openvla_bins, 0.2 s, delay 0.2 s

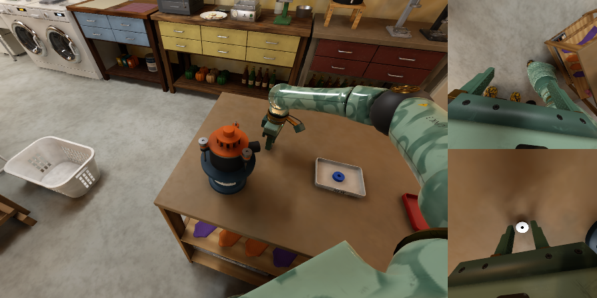R 180 -22 753, 0 67 75, -50 64 -58, 34. L -508 76 221, 0 67 74, 92 -29 26, 110. Base. Head -23 48. Camera 573, 0 -67 -74

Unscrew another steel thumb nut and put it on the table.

121 105 94 127 146 148 80 128 128 128 128 128 128 255 128 128 128 128 128
